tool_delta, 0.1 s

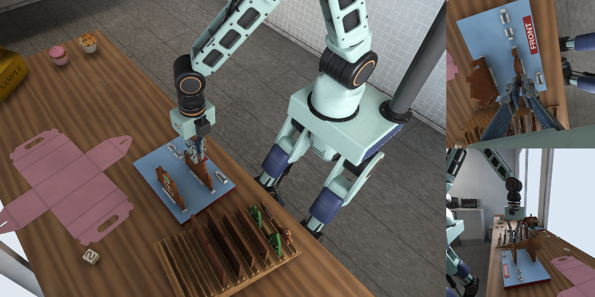R -71 741 563, 0 100 -1, 78 0 63, 6. Base. Camera 1690, 0 78 62, 100 0 0

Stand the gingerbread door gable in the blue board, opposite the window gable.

R500500503500500500501 B500500500
